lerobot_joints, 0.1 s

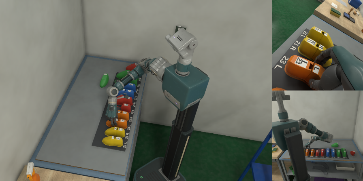R joints -36 46 11 107 84 -55 -53, 284 -295 61, -12 14 -98, 72 70 1, 36, tips 15 19 125, 23 68 125, 6 71 126, -10 43 56, -22 41 51. Torso joints 903. Base. Camera 966 728 1519, -47 -57 -68, -81 59 7
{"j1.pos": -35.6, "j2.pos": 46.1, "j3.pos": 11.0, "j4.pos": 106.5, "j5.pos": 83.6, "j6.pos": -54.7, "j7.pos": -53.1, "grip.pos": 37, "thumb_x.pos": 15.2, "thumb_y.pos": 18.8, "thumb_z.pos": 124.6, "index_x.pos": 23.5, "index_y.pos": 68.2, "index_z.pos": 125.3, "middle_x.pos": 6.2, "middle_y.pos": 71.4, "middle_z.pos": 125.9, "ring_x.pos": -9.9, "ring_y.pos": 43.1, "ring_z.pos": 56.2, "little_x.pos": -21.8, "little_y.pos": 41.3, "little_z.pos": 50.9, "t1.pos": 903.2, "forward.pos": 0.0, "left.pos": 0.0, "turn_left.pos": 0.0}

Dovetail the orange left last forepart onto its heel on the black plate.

{"j1.pos": -36.6, "j2.pos": 46.7, "j3.pos": 12.1, "j4.pos": 107.8, "j5.pos": 83.9, "j6.pos": -55.0, "j7.pos": -52.4, "grip.pos": 40, "thumb_x.pos": 15.2, "thumb_y.pos": 18.0, "thumb_z.pos": 124.6, "index_x.pos": 23.4, "index_y.pos": 70.3, "index_z.pos": 125.3, "middle_x.pos": 5.8, "middle_y.pos": 73.4, "middle_z.pos": 125.9, "ring_x.pos": -10.1, "ring_y.pos": 42.5, "ring_z.pos": 55.9, "little_x.pos": -21.4, "little_y.pos": 41.3, "little_z.pos": 50.8, "t1.pos": 903.2, "forward.pos": 0.1, "left.pos": 0.2, "turn_left.pos": 0.0}
